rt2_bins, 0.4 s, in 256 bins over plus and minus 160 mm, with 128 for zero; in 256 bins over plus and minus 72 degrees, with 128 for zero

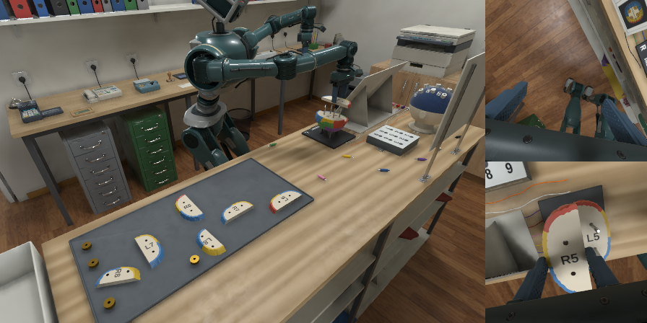R 571 27 184, 0 -1 -100, -56 -83 0, 56. L 368 331 284, 0 0 -100, 19 -98 0, 110. Base. Camera 531 -1229 642, -26 79 -56, 95 31 -2

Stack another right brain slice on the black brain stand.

0 128 128 121 128 128 128 149 128 128 128 128 128 128 0 128 128 128
